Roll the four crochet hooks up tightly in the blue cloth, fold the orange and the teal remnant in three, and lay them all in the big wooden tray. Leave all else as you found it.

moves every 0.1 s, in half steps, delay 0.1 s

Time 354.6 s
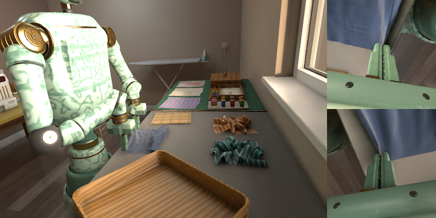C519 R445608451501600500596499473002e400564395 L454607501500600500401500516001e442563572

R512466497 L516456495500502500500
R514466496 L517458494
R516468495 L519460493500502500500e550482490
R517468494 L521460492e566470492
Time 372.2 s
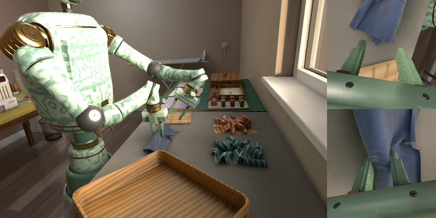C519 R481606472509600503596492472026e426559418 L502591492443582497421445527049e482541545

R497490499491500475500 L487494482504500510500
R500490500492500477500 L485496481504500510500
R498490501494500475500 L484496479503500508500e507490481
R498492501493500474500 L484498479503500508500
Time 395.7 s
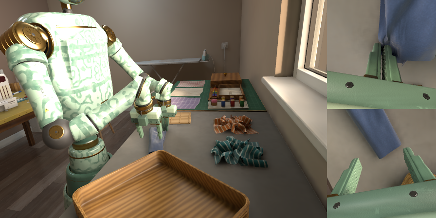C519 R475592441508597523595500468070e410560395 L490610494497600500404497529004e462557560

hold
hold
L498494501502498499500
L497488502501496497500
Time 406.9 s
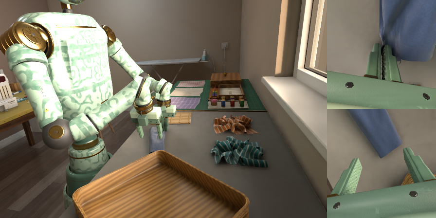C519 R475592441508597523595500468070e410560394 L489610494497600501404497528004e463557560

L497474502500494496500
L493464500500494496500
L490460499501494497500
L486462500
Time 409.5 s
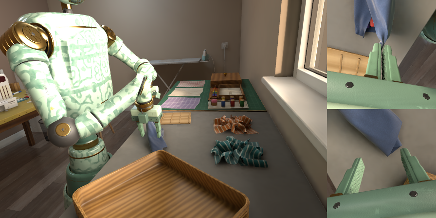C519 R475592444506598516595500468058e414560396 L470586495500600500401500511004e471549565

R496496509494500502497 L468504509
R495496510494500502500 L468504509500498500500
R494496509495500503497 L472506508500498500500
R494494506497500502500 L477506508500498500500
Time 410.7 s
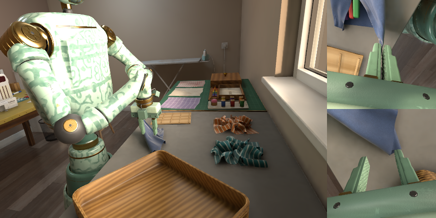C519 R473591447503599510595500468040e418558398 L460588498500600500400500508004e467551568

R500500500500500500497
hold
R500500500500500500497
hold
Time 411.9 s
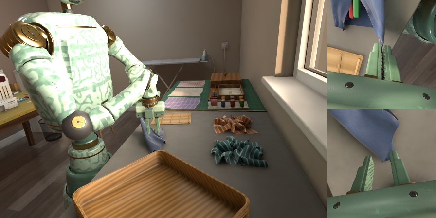C519 R477592451501600508600500493025e422557402 L460588498500600500400500508004e467551568

R516508514497468499500
R516508514497470499500
R514510515497470499500
R514510515497468499500
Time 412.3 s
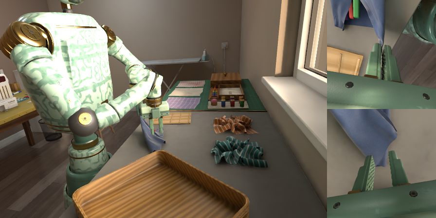C519 R481594453499600506599500516025e426557406 L460588498500600500400500508004e467551568

R516510514496468498497
R517512515496470498500e509502525
R516514518498470497500
R514516515498470497500
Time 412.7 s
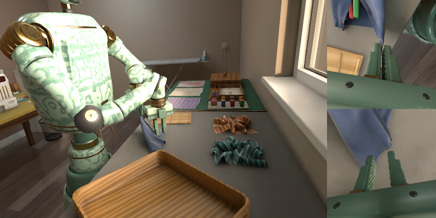C519 R484597457499600503592500539022e429556411 L460588498500600500400500508004e467551568

R513518513496470498500
R509520511497468499500
R507522507497472499500
R503524501499484498500
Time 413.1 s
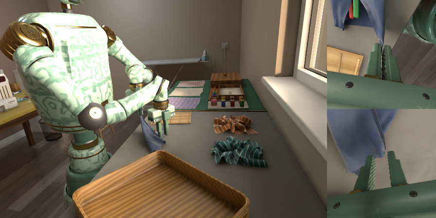C519 R487601459500600501580500559022e431555414 L460588498500600500400500508004e467551568

R500528500499494498500
R499530498
R500526500
R500520500502500499500
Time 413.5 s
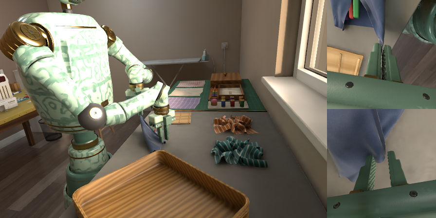C519 R487607459500600500577500563022e430556415 L460588498500600500400500508004e467551568

R498514501
R497508499
hold
hold
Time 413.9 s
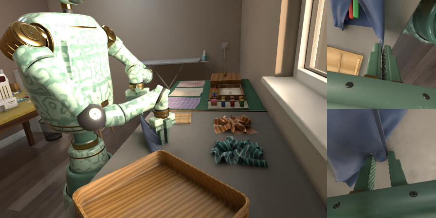C519 R487610460500600500577499563022e429557415 L460588498500600500400500508004e467551568

hold
R500500500
hold
R500500500500500500495
hold
R501498502500500500496
R502498503
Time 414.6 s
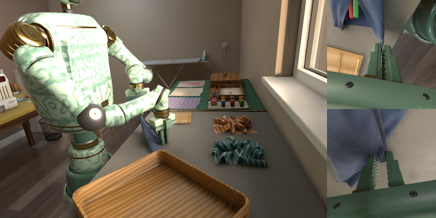C519 R487610459500600500577500563012e429557415 L460588498500600500400500508004e467551568

R502500503500500500497
R501500502
R501498502500500500497
R502498503
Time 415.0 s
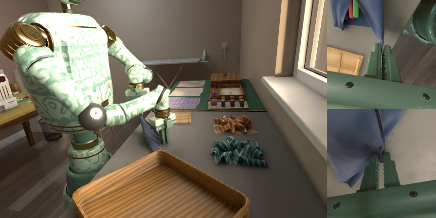C519 R488610460500600500577500563002e430556416 L460588498500600500400500508004e467551568

R502500503500500500504
hold
hold
R500498500500500500495
hold
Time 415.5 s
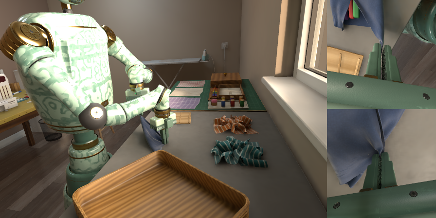C519 R488610460500600500577500563003e430556416 L460588498500600500400500508004e467551568

hold
hold
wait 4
R496492498500502500500
R493482493499504498500 L500500500
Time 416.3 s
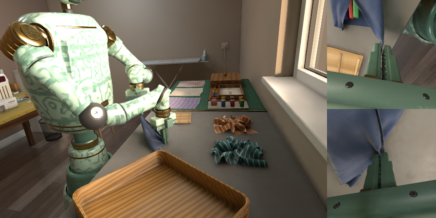C519 R488610460500600500577500563002e430556416 L460588498500600500400500508004e467551568

R487474487500506500500 L499502498
R482468483500510500500 L500502496498498501500
R478468481498514501500 L500502496
R476468480498518501500 L498502497
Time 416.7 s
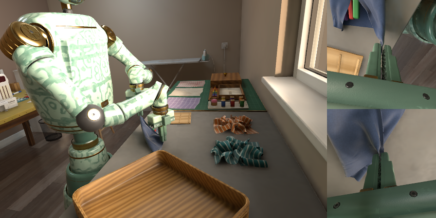C519 R486605458501600500580499560002e429557413 L460589498500600500400500508004e467551568

R476470480501518502500 L498504497
R474472478501518502500 L497504495502498499500
R472476478500518500500e480506480 L498504494
R469478477498518501500 L498504494500498500500
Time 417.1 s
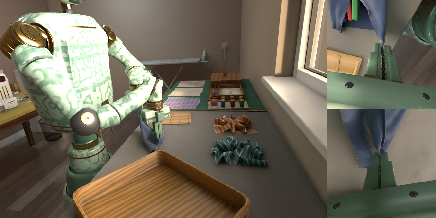C519 R481598454501600500587499549002e426557408 L460590497500600500400500507004e466552567

R467480478498520501500 L495506496
R466482476500520500500 L495508496
R464484477501520502500e488488455 L494510494499498498500
R463486479501520502500e496480448 L493510493
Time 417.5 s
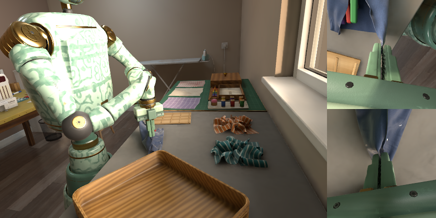C519 R474594449501600500594499535002e421558402 L459591496499600500400499506004e465553566

R462492481498518501500 L492512495500498500500
R463498483500518500500 L492514495
R463506486501518502500 L491518494e480516494
R459516488501518502500 L490520492500498500500
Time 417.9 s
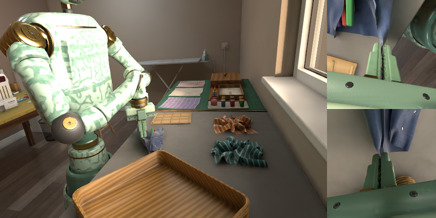C519 R466592444501600500598499522002e418556392 L458594495500600500400500504004e463555565

R460522490500516500500 L491522494
R464526492500516500500 L490524495
R469528491498514501500 L491526494
R472528494498512501500 L491526494500498500500
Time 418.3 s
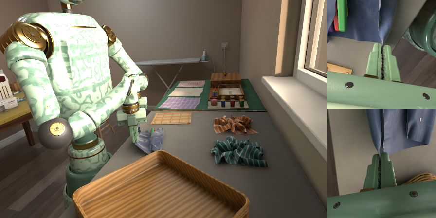C519 R458596442501600500600499509002e410558389 L456599493500600500400500503004e459558564

R475532494500508500500 L494526494
R479534497500506500500 L495528496
R482534497500506500500e467514507 L495526496
R486530500500506500500 L496522498
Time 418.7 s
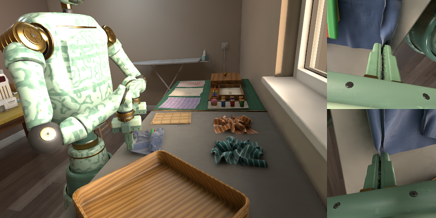C519 R452603441500600500600500503002e403560389 L455605492500600500400500502004e456560563

R490524499 L499516498
R494518499500502500500 L499510498
L499506498
hold
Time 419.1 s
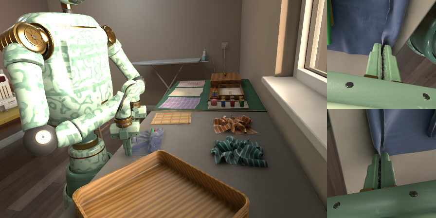C519 R450609441500600500600500500002e399562390 L454609491500600500400500502004e454561563

hold
hold
L500498500500500500512
hold
L500496500
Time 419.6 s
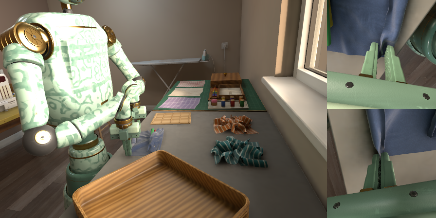C519 R450609441500600500600500499002e399562390 L454609491500600500400500502016e454561563

L500494500
L500490500
L501486502
L504478502500504500500
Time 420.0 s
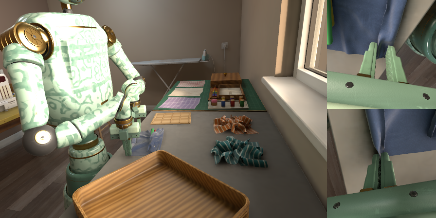C519 R450609441500600500600500499002e399562390 L454608491500600500400500502016e454561563

L509470506500506500503
L519468512500508500500e515488509
L532470517500512500500
L545478523500514500500
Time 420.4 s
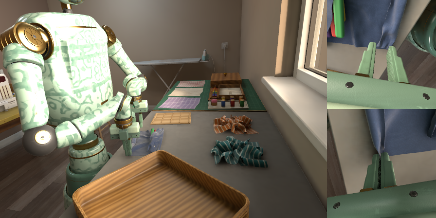C519 R450609441500600500600500499002e399562390 L457601493500600500400500507019e457559564

L557484526500514500500
L562492523500514500500
L563498517500514500500
L565506513500512500500
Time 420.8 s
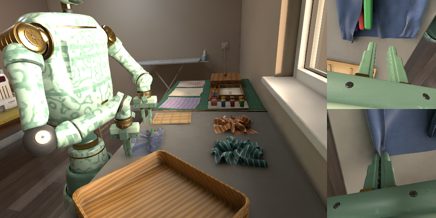C519 R450609441500600500600500499002e399562390 L470599498500600500402500518019e462554569

L563512510500512500500
L549518507502510499500
L531520504501508497500e492508495
L514522500499506498500
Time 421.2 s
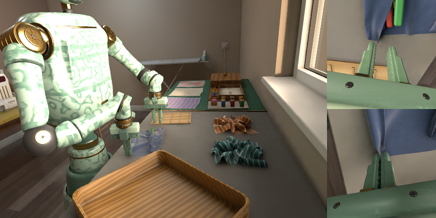C519 R450609441500600500600500499002e399562390 L482602500500600500404500526019e465552570

L504522500
L503514501500502500500
hold
hold
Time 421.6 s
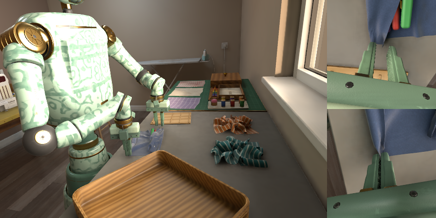C519 R450609441500600500600500499002e399562390 L483606500500600500404500529019e463554569

hold
L499502498
L499506498
L499510498
L496512498
